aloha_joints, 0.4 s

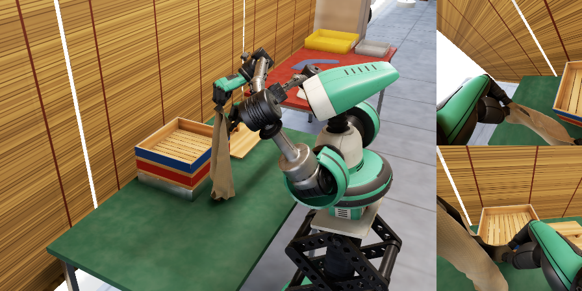R joints 115 38 -79 128 62 -85 126, 456 22 314, 26 55 -79, 92 -39 3, 0, tips 14 39 125, 16 52 126, 7 45 63, -10 43 56, -22 42 51. L joints 160 23 -108 100 95 -111 106, 454 112 437, 18 19 -96, -64 -72 -27, 0, tips 5 -48 121, 19 -42 122, 6 -45 62, -10 -43 56, -22 -42 51. Torso joints 212. Base. Camera -245 1289 1095, 44 -74 -51, -86 -51 -1
[2.786, 0.394, -1.892, 1.744, 1.662, -1.944, 1.857, 0.00, 0.005, -0.048, 0.121, 0.019, -0.042, 0.122, 0.006, -0.045, 0.062, -0.010, -0.043, 0.056, -0.022, -0.042, 0.051, 2.011, 0.669, -1.385, 2.240, 1.085, -1.488, 2.208, 0.00, 0.014, 0.039, 0.125, 0.016, 0.052, 0.126, 0.007, 0.045, 0.063, -0.010, 0.043, 0.056, -0.022, 0.042, 0.051, 0.212, 0.000, 0.000, 0.000]

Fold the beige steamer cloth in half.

[2.787, 0.504, -1.837, 1.837, 1.612, -1.828, 1.728, 0.01, 0.017, -0.065, 0.114, 0.021, -0.027, 0.114, 0.006, -0.044, 0.063, -0.011, -0.043, 0.056, -0.021, -0.041, 0.052, 2.064, 0.735, -1.336, 2.216, 1.197, -1.483, 1.993, 0.00, 0.016, 0.057, 0.119, 0.019, 0.036, 0.119, 0.007, 0.044, 0.063, -0.011, 0.043, 0.056, -0.021, 0.042, 0.051, 0.216, 0.000, 0.000, 0.000]
